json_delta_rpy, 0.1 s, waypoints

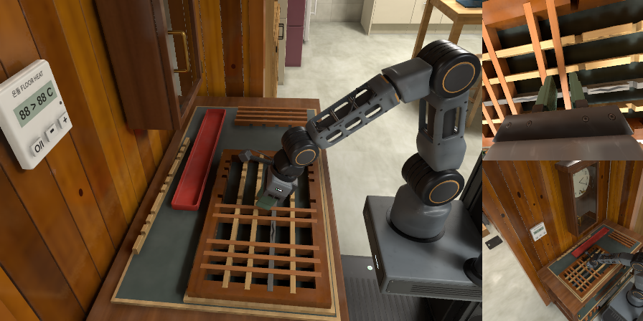R 492 93 851, 42 1 -91, 0 -100 0, 24. Camera 455 761 1488, 11 -79 -61, -99 -12 -3

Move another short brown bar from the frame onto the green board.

{"arm": {"position": {"x": 0.0, "y": 0.1, "z": -19.1}, "rotation": {"roll": -0.3, "pitch": 0.0, "yaw": 0.1}}}
